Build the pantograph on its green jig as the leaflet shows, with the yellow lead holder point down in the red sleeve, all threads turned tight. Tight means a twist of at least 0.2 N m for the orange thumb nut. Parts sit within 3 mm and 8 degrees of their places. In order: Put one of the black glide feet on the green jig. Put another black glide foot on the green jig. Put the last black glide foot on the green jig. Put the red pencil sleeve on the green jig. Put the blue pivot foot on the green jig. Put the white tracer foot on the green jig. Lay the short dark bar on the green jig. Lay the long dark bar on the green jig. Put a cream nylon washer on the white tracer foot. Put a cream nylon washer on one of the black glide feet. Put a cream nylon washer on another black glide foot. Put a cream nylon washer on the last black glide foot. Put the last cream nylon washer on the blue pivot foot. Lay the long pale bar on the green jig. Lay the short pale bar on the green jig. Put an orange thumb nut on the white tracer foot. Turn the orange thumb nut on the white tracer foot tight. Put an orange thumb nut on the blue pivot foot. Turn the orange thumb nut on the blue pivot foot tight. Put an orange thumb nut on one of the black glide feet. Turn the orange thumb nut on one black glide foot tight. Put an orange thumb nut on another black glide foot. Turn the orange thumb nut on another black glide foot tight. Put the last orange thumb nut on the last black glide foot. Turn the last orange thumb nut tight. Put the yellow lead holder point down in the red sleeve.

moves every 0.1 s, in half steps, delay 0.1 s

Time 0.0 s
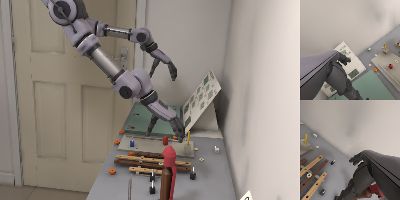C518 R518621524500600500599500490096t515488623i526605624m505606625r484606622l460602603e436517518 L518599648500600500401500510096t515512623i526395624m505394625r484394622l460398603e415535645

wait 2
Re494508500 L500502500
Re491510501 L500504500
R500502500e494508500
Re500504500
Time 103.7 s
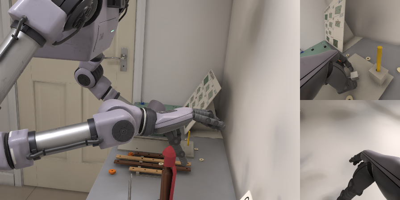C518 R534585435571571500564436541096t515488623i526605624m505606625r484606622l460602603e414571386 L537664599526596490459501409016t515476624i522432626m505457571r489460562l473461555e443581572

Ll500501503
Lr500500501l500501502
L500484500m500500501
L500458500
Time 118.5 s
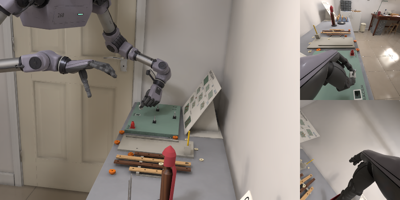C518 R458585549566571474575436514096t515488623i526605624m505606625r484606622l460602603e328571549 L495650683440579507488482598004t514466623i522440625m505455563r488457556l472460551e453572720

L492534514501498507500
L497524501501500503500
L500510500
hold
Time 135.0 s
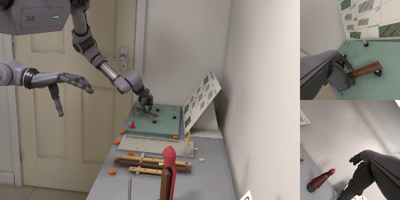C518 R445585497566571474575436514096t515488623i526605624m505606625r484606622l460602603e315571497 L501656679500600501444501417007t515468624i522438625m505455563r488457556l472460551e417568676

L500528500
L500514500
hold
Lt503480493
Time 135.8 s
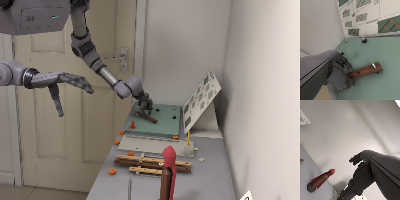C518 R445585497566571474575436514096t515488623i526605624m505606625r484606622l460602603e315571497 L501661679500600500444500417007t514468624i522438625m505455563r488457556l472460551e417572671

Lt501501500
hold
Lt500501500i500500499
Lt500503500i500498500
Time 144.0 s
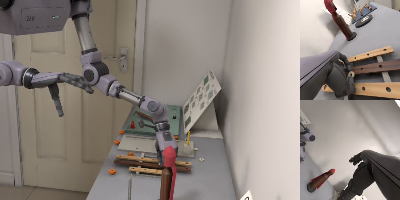C518 R445585497566571474575436514096t515488623i526605624m505606625r484606622l460602603e315571497 L521667553500600499465501593006t516470608i522441609m505456574r489460566l473462560e445588602

Lm500500497r500500497
Lt501496499m500500497r500500497l500500498
Lm500500497l500500498
Lt501495498i500504498m500500497r500500497l500500498
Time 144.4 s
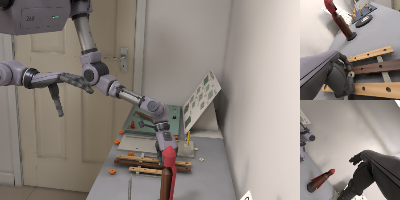C518 R445585497566571474575436514096t515488623i526605624m505606625r484606622l460602603e315571497 L521667553500600499465501593005t515469609i522442609m505456570r489460562l473462557e445588602

L499488502m500500497l500500498
L498468504
L492460525504504500500m500500497r500499498l500499498
L483468558509510499500
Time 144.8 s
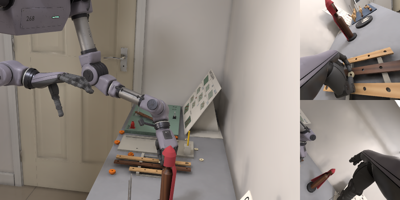C518 R445585497566571474575436514096t515488623i526605624m505606625r484606622l460602603e315571497 L521664553500600499465501594005t515469609i522442609m505456566r489460559l473462554e443588603

L476480585512514498500
L474490595512516498500
L473498597511516500500i500503499m500499500r500499500l500499499
L474502595511516500500
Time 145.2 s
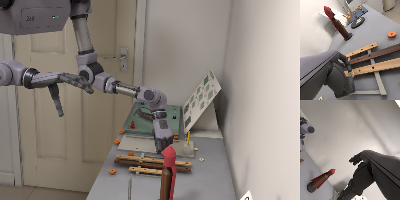C518 R445585497566571474575436514096t515488623i526605624m505606625r484606622l460602603e315571497 L516659569502600507473494596005t515469609i522442609m505456564r488459557l473461553e437591614

L475506587512514498500
L479510572509512499500
L485518552506508500500
L494526530503504499500
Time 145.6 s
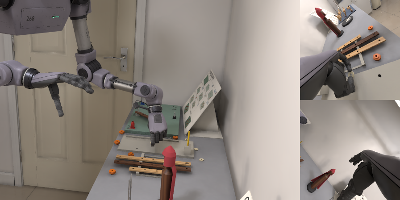C518 R445585497566571474575436514096t515488623i526605624m505606625r484606622l460602603e315571497 L511660587504599514483487598005t515469609i522442609m505455564r488458557l472460552e433591628

L498526510
hold
hold
hold
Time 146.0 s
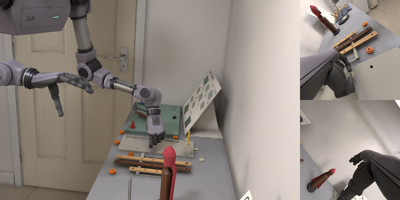C518 R445585497566571474575436514096t515488623i526605624m505606625r484606622l460602603e315571497 L510664591505599515484486598005t515469609i522442609m505455564r488458557l472460552e433590630

hold
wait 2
Lt502494497i500503500
hold
hold
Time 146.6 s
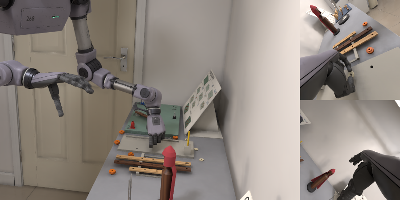C518 R445585497566571474575436514096t515488623i526605624m505606625r484606622l460602603e315571497 L510664591505599515484486598005t515468609i522442609m505455564r488458557l472460552e433590630

L498514499515500500500
L498526499528500501500
L497520497522500500500
L498508499
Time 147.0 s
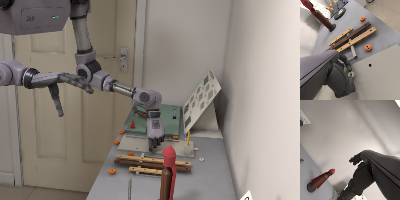C518 R445585497566571474575436514096t515488623i526605624m505606625r484606622l460602603e315571497 L510667591504596526484475596005t515468609i522441610m505455564r488458557l472460552e433591625

hold
hold
L501502498
hold
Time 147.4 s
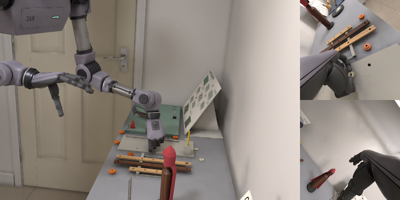C518 R445585497566571474575436514096t515488623i526605624m505606625r484606622l460602603e315571497 L510668591505596528484473595005t515468608i522441610m505455564r488458557l472460552e433591623

hold
Lt501496498i500503498
L500500500t500499499i500501499
Lt500501500i500499500
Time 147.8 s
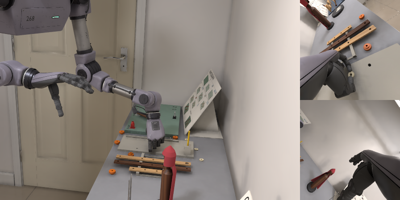C518 R445585497566571474575436514096t515488623i526605624m505606625r484606622l460602603e315571497 L510668591505596528484473595005t515469609i522442610m505455564r488458557l472460552e433591623

hold
Lt500501500i500499500
Lt500501500i500498500
Lt500503500i500496500
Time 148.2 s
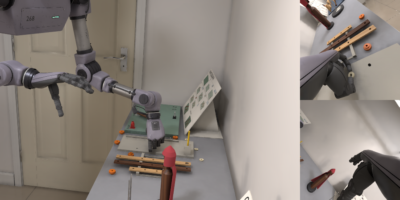C518 R445585497566571474575436514096t515488623i526605624m505606625r484606622l460602603e315571497 L510668591505596528484473595007t515470609i522441610m505455564r488458557l472460552e433591623

Lt500506500i501491500m500501503r500501502l500501502
Li501490500m500501505r500501505l500501504
Lt500503500i501491500m500500506r500502506l500501505
Lm500500506r500501505l500501505
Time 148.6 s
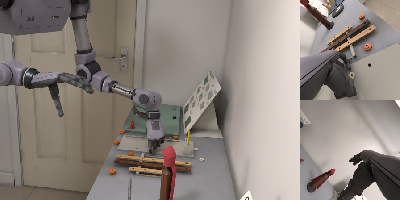C518 R445585497566571474575436514096t515488623i526605624m505606625r484606622l460602603e315571497 L510668591505596528484473595016t515475608i523433609m505456568r488459561l473461555e433591623

Lm500500505r500501504
L500496500l500501502
L500472500i500498501l500500501
L500444496i500501501
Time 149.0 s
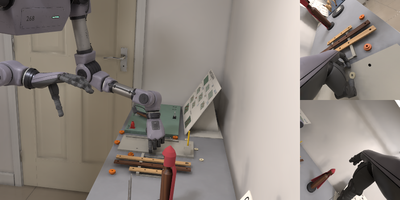C518 R445585497566571474575436514096t515488623i526605624m505606625r484606622l460602603e315571497 L510667591504596528484473595018t515475608i523429609m505456574r489460566l473463559e433591623

L500424474i500503500
L502420447i500504500
L502438425
L503464419
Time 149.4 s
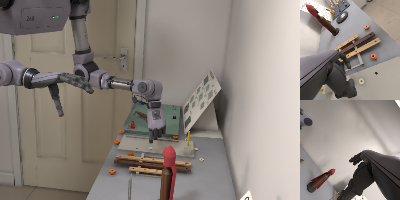C518 R445585497566571474575436514096t515488623i526605624m505606625r484606622l460602603e315571497 L510651584505596528484473595017t515475609i523432610m505456574r489460566l473462559e431592621

L501494434
L501508451
L500510474
hold
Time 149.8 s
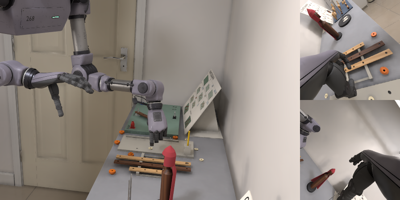C518 R445585497566571474575436514096t515488623i526605624m505606625r484606622l460602603e315571497 L510650571504596528484473595016t515475609i523433610m505456574r489460566l473462559e432591607

hold
hold
hold
Lt500502504i500496506
Lt500511512i501485514
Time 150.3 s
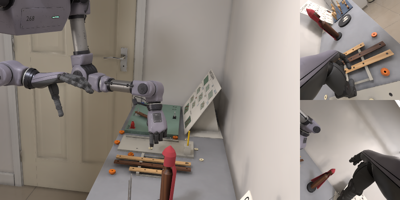C518 R445585497566571474575436514096t515488623i526605624m505606625r484606622l460602603e315571497 L510650571505596528484473595016t515475609i523432610m505456574r489460566l473462559e432591606

Lt500526515i502471515
Lt500532511i502472509
Li502479501
Lt501512499
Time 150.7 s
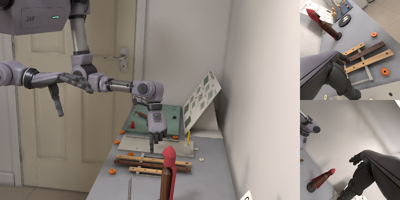C518 R445585497566571474575436514096t515488623i526605624m505606625r484606622l460602603e315571497 L510650571505596528484473595061t515504625i525401626m505456574r489460566l473462559e432591606

Lt500505499
Lt500503499
L499498497t500495501i500502501
L501490481493500501500t500490501i499505501
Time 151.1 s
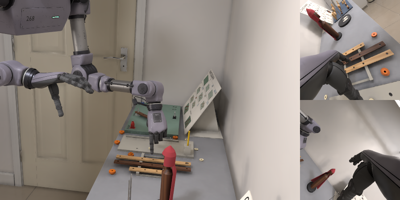C518 R445585497566571474575436514096t515488623i526605624m505606625r484606622l460602603e315571497 L510650571505596528484473595071t515512623i526396625m505456574r489460566l473462559e432591606

L503486460483500504500t500487501i499508501
L507492440474500505500t500489500i499509500
L507504429468502504500i499510500
L504522432470502505500t500497499i499510500
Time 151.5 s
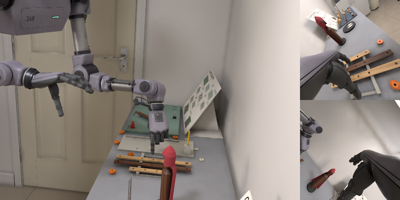C518 R445585497566571474575436514096t515488623i526605624m505606625r484606622l460602603e315571497 L511649561502599515485486598051t515497627i525406626m505456574r489460566l473462559e433591605

L504532448477500504500t500499498i499511500
L501538470486500503500t500496500i499510500
L501536487t500492500i499510500
L500524500t500490500i499510500
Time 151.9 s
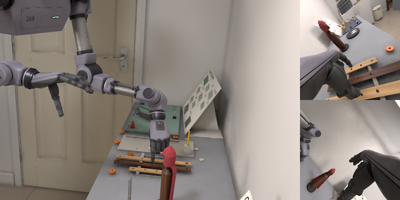C518 R445585497566571474575436514096t515488623i526605624m505606625r484606622l460602603e315571497 L511655551499600501486499599041t515494625i524419626m505456574r489460566l473462559e438590602

Lt500490500i499511500
Lt500491500i500506500
Lt500492500i500504500
Lt500499500i500503500
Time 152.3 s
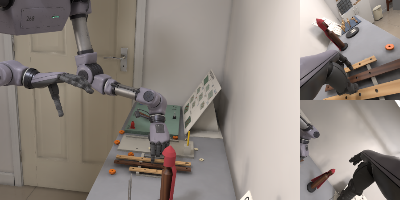C518 R445585497566571474575436514096t515488623i526605624m505606625r484606622l460602603e315571497 L512657551500600501486499599024t515482625i523430626m505456574r489460566l473462559e438589602

Lt500498499i500507498m500500499r500500499l500500499
Lt500499500i500501500m500500501r500500501l500500501
Lt500495500l500500501
Lt500497500i500501500m500501500r500499500l500500501
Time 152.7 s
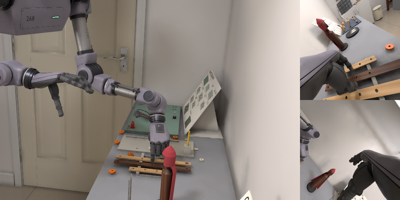C518 R445585497566571474575436514096t515488623i526605624m505606625r484606622l460602603e315571497 L512657551500600501486499599020t515479624i522434625m505456574r489460566l473462559e438589602

Lt499497500i500499500m500501500
Lm500500499
Lm500499500
L500502500r500501501
L500518500498498499500
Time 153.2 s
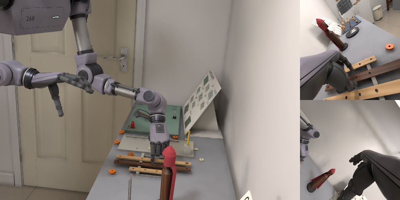C518 R445585497566571474575436514096t515488623i526605624m505606625r484606622l460602603e315571497 L512657551500600501486499599017t515476624i522432626m505456574r489459565l473462560e438589602

L500534500
L500540500497498501500
L500530500
L500516500
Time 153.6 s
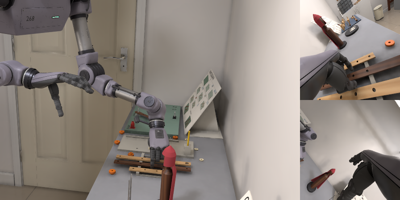C518 R445585497566571474575436514096t515488623i526605624m505606625r484606622l460602603e315571497 L512664551499600499485501599017t515476624i522432626m505456574r489460566l473462560e440589602

hold
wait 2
Lt501496500i500504500
Lt500495500i499505500
Lt500495500i499505500
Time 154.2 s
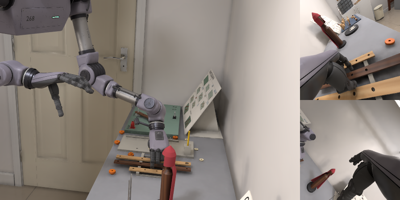C518 R445585497566571474575436514096t515488623i526605624m505606625r484606622l460602603e315571497 L511665551499600499485501599016t515475624i522433626m505456574r489460566l473462560e441589602

Lt500495500i500505500
Lt500496500
Lt501496499i500505499r500500499
Lt501489496i499512495m500500498r500500497l500500498
